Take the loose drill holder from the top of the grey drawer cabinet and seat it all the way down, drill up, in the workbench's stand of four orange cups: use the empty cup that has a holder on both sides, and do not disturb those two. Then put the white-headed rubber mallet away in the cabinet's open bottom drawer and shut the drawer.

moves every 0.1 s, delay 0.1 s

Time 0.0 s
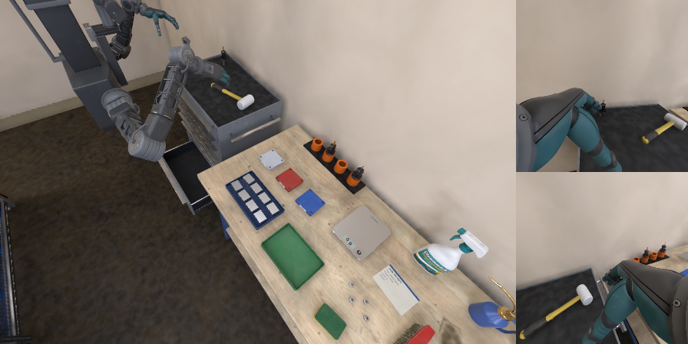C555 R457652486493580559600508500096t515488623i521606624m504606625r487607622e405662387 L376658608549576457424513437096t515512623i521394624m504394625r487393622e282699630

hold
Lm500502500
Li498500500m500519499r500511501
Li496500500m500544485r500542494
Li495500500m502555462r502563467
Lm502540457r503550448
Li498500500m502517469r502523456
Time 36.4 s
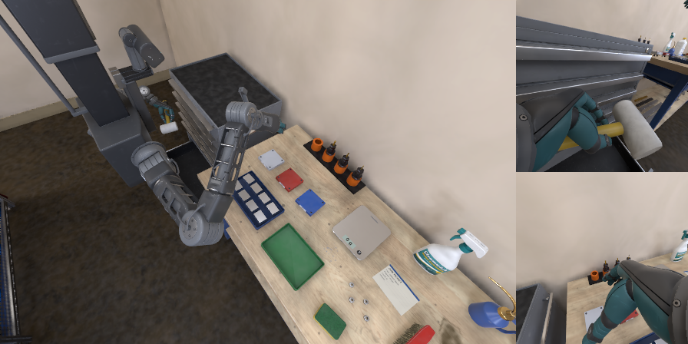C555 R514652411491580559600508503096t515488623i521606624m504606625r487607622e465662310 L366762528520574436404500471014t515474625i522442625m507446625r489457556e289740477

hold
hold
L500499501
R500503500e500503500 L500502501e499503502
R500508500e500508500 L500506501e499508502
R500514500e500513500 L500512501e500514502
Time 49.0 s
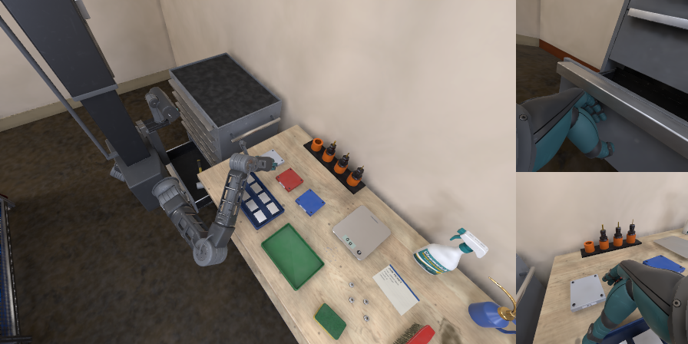C555 R514712411491580559600509503096t515488623i521606624m504606625r487607622e465720310 L326896532579561489486500401044t515484624i523428624m506422625r490460567e298804454

L545499531i502490501
L541500529i502490501
L539500529i502491501e509507519
L540499530e510506521
L542499531i501492501
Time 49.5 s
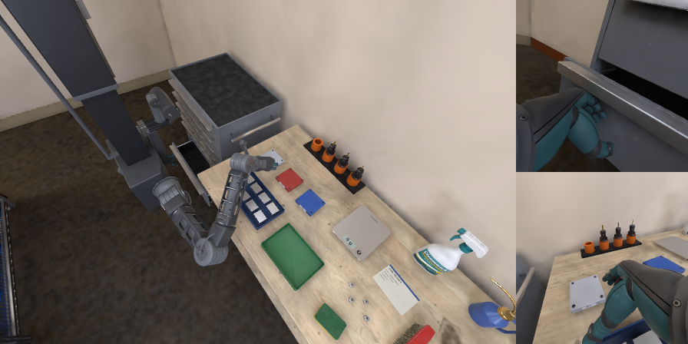C555 R514712411491580559600509503096t515488623i521606624m504606625r487607622e465720310 L347896546579560488485500401046t515484624i524424625m506422625r490460567e303808462

L543499531i501491500
L542499530i501490500
L539499528i501490500
L531499524
L523499519
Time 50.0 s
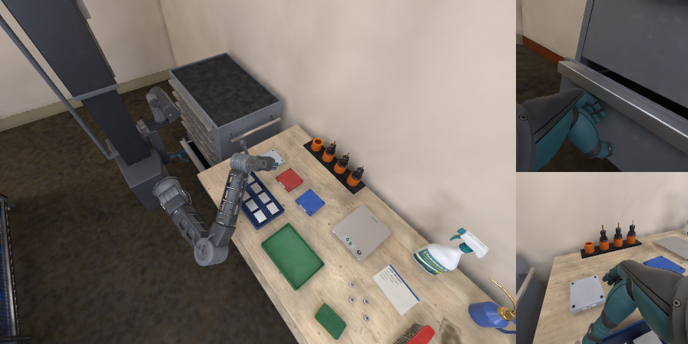C555 R514711411491580559600508503096t515488623i521606624m504606625r487607622e465720310 L368896561579560488485500401048t515484624i524420625m506422625r490460567e313812475

L518499515
L516499512i500496500
L516500511i500496500
L517500512i500497500
L518500512
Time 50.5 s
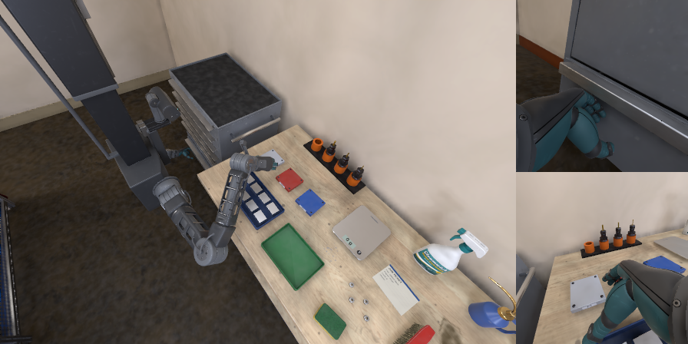C555 R514712411491580559600509503096t515488623i521606624m504606625r487607622e465720310 L375896566579560488485500401048t515484624i524420625m506422625r490460567e317813480

L516500511i500497500
L509500506i501497501
hold
L508500502
Li502491501
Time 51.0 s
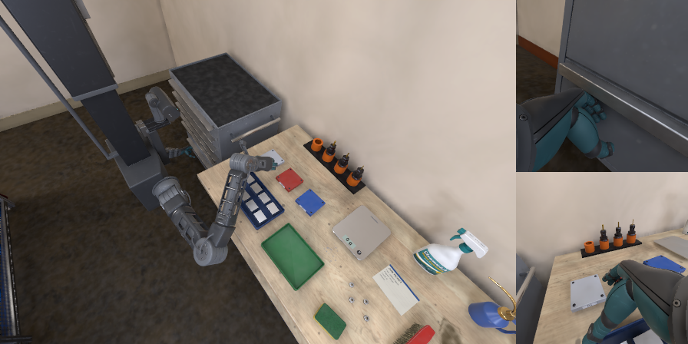C555 R514712411491580559600509503096t515488623i521606624m504606625r487607622e465720310 L378896569579561489486500401045t515484624i523426625m506422625r490460567e320813483

L507499500
L500495494i502489501
L490490488i503489500e478496485
L477484482
L466481478
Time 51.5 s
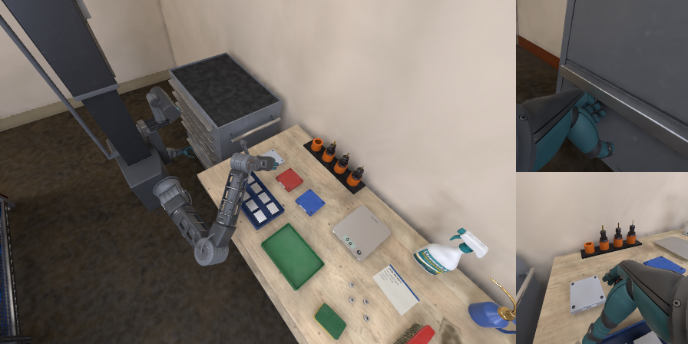C555 R515711411491580559600508503096t515488623i521606624m504606625r487607622e465720310 L376893566579560488486500401050t515484624i525417626m506422625r490460567e316813480

L462480475i501500500
L465482475i498505500
L474486480i498507500
L482490487
L491494493
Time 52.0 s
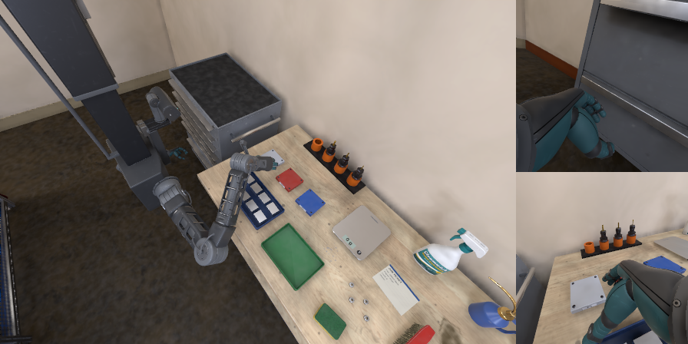C555 R514711411491580559600508503096t515488623i521606624m504606625r487607622e465720310 L359884555579561488485500401048t515484624i524421626m506422625r490460567e301807465

L496498498
hold
hold
hold
hold
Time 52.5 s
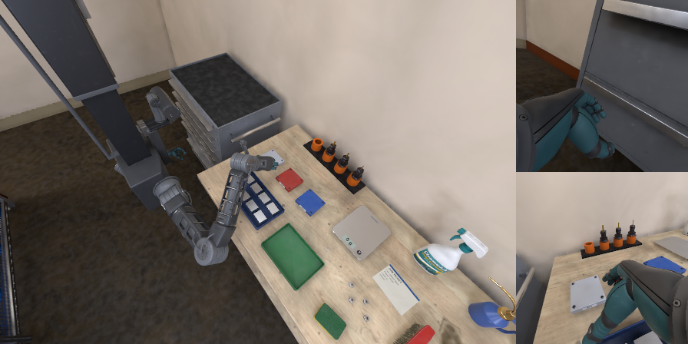C555 R514711411491580559600508503096t515488623i521606624m504606625r487607622e465720310 L358883554579560488485500401047t515484624i524422626m506422625r490460567e299806463

hold
hold
hold
hold
hold
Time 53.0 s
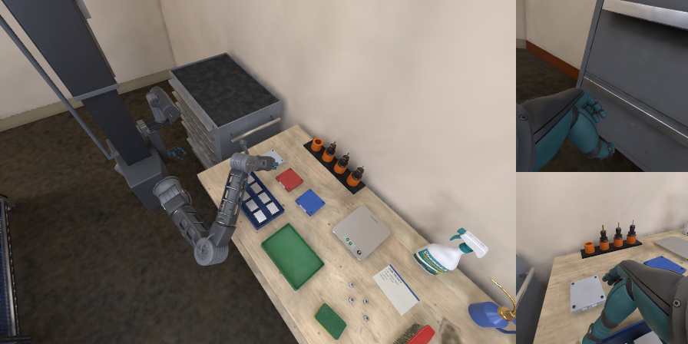C555 R514711411491580559600508503096t515488623i521606624m504606625r487607622e465720310 L358883554579560488485500401047t515484624i524422626m506422625r490460567e299806463

hold
hold
hold
hold
hold
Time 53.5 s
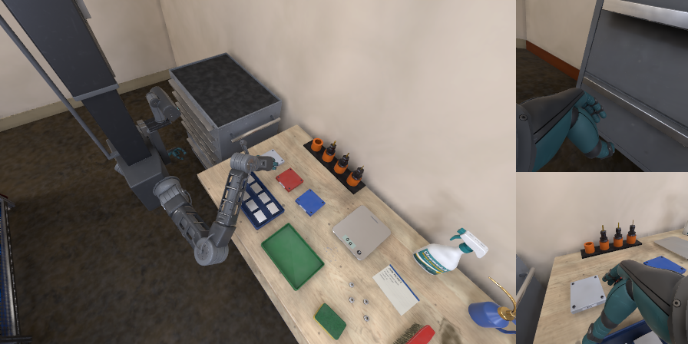C555 R514711411491580559600508503096t515488623i521606624m504606625r487607622e465720310 L358883554579560488485500401047t515484624i524422626m506422625r490460567e299806463

done
